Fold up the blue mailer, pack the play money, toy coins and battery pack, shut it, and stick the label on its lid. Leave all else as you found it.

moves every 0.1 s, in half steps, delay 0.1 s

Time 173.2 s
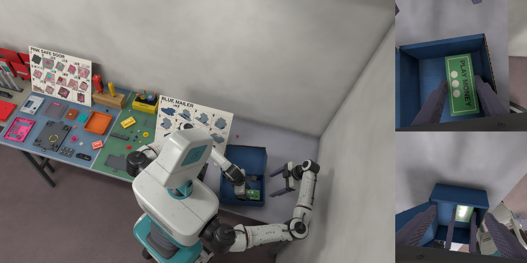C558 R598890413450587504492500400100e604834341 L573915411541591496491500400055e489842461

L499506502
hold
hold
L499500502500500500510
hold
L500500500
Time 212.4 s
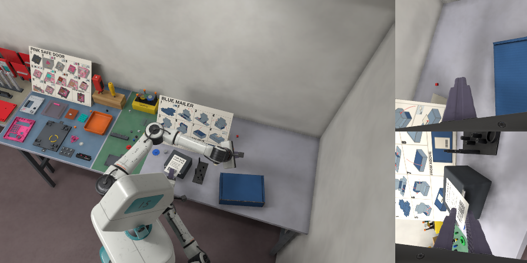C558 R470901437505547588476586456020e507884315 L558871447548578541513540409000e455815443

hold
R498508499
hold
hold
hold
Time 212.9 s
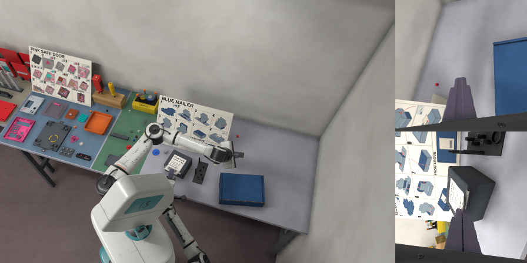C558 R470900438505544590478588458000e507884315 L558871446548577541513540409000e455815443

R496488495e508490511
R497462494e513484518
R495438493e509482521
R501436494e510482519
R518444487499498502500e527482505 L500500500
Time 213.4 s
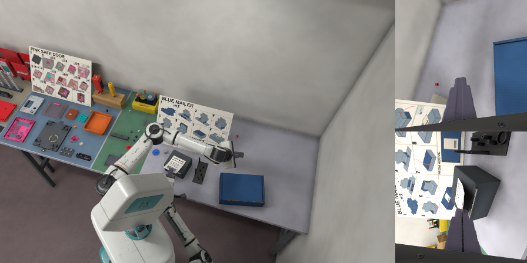C558 R469892437505546589477587456000e508881318 L558871447548578541513540409000e455815443

R542456477499494502500
R578472461500490500500
R606484448500486500500e602472421
R617488443500482500500e611456406
R619488444500482500500e603444399
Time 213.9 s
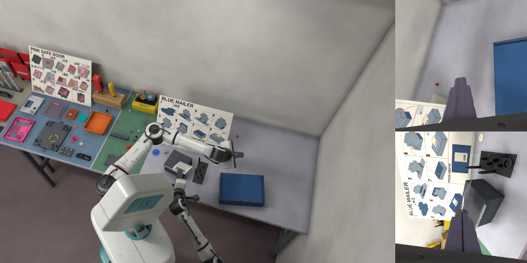C558 R485882428498547588480586454000e525876309 L558871447548577541513540409000e455815443

R616492450500484500500e588432402
R614494458500484500500
R614498466500484500500
R616502475500484500500
R616502484499486502500e524456465
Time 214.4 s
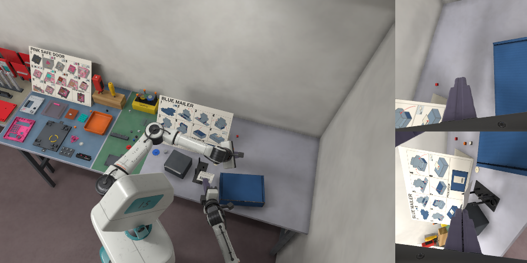C558 R516880415484547587488587451000e547857284 L558871446548578541513540409000e455815443

R615504490499488502500e506488485
R610510494500486500500e500502504
R611506497501486498500e496508523
R608508498500486500500e494508540
R603508499500488500500
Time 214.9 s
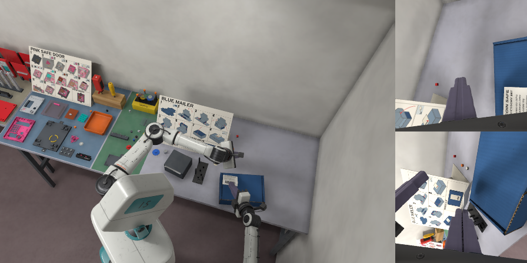C558 R549881411473547584494586450000e550852281 L558871447548578541513540409000e455815443

R566506500501492498500
hold
hold
hold
R504514502
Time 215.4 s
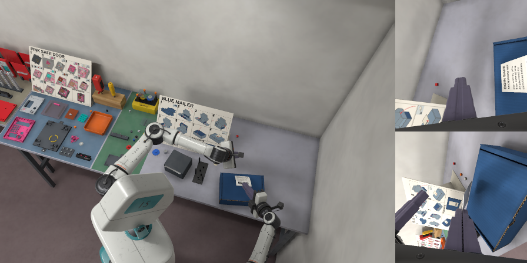C558 R563882411468546583497587450000e549852289 L558871447548578541513540409000e455815443

R505528503
R504532502
R503530499 L500504496499500502500
R501530494 L500528475500500516500
R500530488 L502556455502500530500
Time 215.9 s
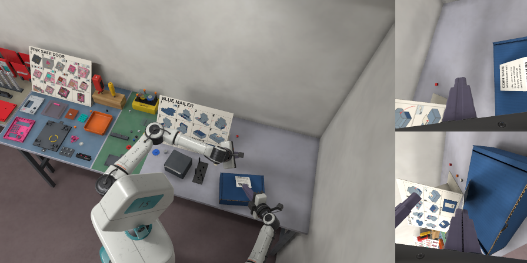C558 R564889411468546583497587450000e548855291 L558871446547578541513540409000e455815443

R501528485 L503568445503500536500
R500528484 L505568446503500536500
R499528486 L512566457503500529500
R500526488 L523566471501500519500
R499516493 L531562485500500509500
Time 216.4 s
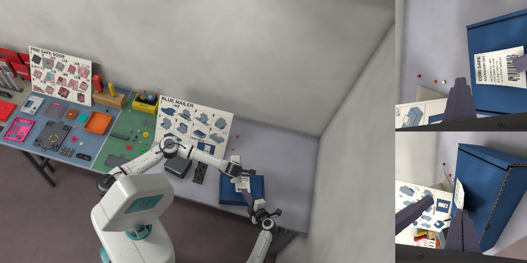C558 R563897408468546583497587450000e546859288 L559889433522587543500544410000e473821425

R499504497 L533556493
L523544499
L509528500
L501512503
L501506503
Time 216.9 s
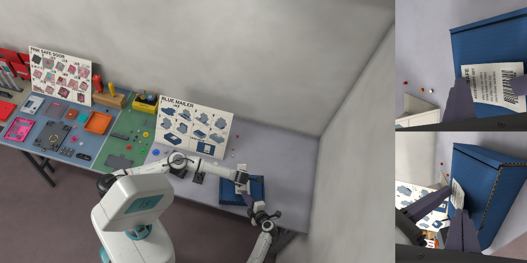C558 R563899407468546583497587450000e545860287 L566902431518588543498544410000e480829413

hold
hold
R500500500499498502510
R500500500499498502514
R500498500500500500500
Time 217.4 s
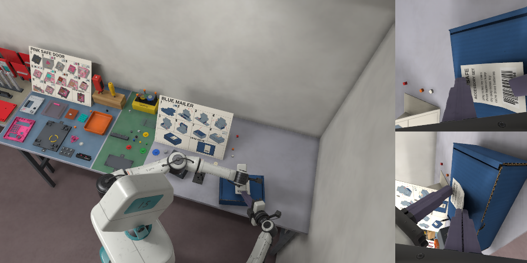C558 R564899407468546583497587450000e545860288 L566902431519588543498544410000e480829413

R500496496
R499494477
R501490460500500500496
R518490459499504497500e509490455
R534492471500508496486e508488468
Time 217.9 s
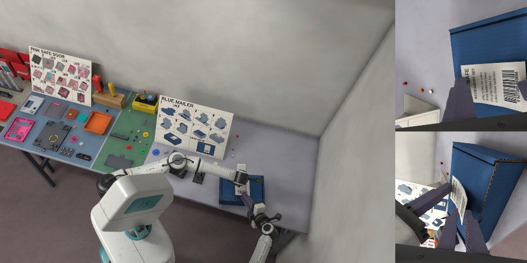C558 R563897402468547583497587450014e546859282 L566902431519588543498544410000e480829413

R559498489499514493500e505490487
R574506502499518490500e504492505
R563516509500516491500e501498514
R542526511501510494500
R523532512
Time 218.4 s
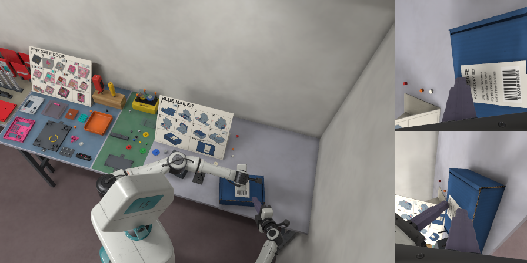C558 R578897399482549586497587450000e547857279 L566902431519588543498544410000e480829413

R511532513 L500504500
R505522507 L499506486
L499506468
L499508452
L500508450
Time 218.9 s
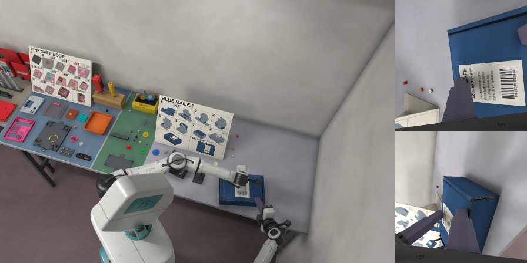C558 R581902401484548586497587451000e546859284 L565902429519588544499545411000e480829412

L499508452
L498508453
L499508452
L500508450
L499508452
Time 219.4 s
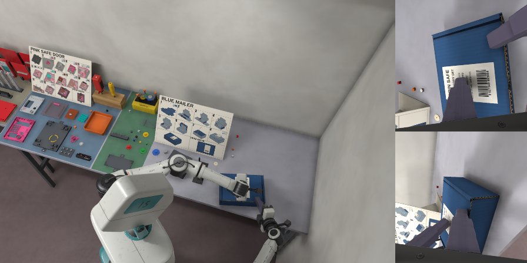C558 R581902401485548586497587451000e546859284 L565902418519588544498546411000e482829409

L499508452
R497512501497500501500 L500508450
L500508454
L501508469
L502508483
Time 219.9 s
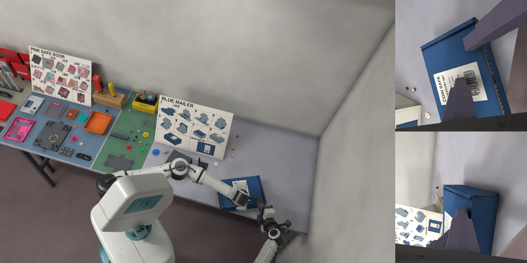C558 R582902400485548586497587451000e546859284 L564902407518588544499545411000e483829405

hold
hold
R496476503 L498472495
R500442500497500501522 L491442495496502498512
R520426488491508495500 L472434510492504493500
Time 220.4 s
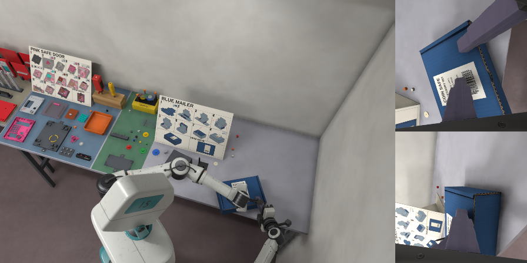C558 R581899401485549586497587450000e547858283 L563899405519588543498545410000e483828405

R536436476484514491540 L451448514486506488525
R553442470480520487540 L437456520484506484500
R561446463476522485540 L430460519484508484525
R545460472482516490529 L428460520483508486500
R517484489 L427458522483508486513
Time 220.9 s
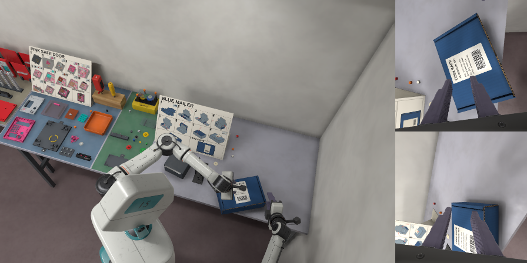C558 R594881393505564577496577436050e553841276 L546884409534589529496532405037e464819436

L427460522483508486500
R500502500 L429462518483508486500
L450474512488504489500
hold
L497500501
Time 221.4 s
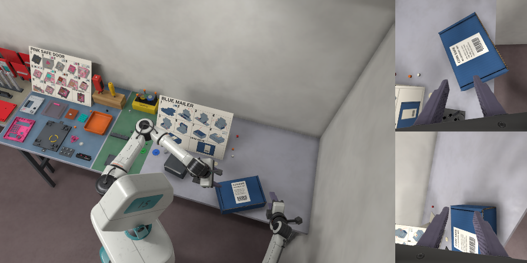C558 R594881392505564576496577436050e554841276 L532876414546587516494521402050e443818450

hold
hold
hold
L502502501
R497500501e502492496
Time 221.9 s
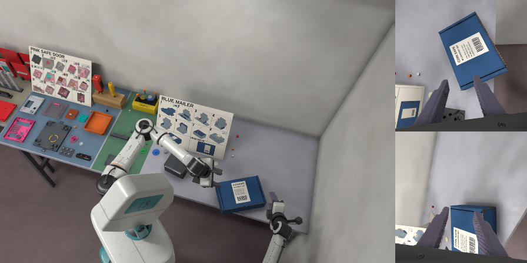C558 R594881392505564576496577436050e554841276 L532876414545588516494521402050e443818450

L499500502
hold
L500500500
R500500500
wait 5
R466510511496498498483
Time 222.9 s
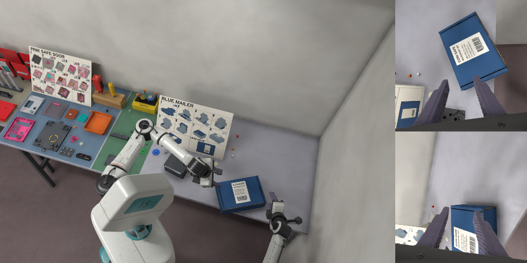C558 R594881393505564576496577436050e554840276 L532876414545588516494521402050e443818450

R433522523494498499467
R419524527493498501500
R420524525493498501460
R425528525493496501460
R432532524493496501473
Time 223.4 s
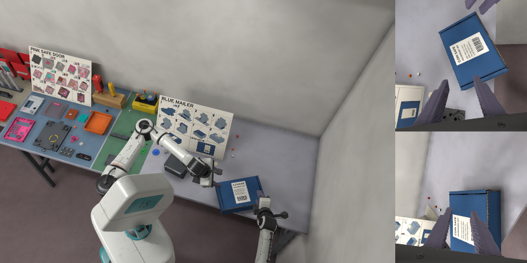C558 R578886398504568573497573432027e554841277 L532876414545588516494521402050e443818450

R443542521495498502500
R455548516
R468550512e494518511
R477548508e494514506
R489538503
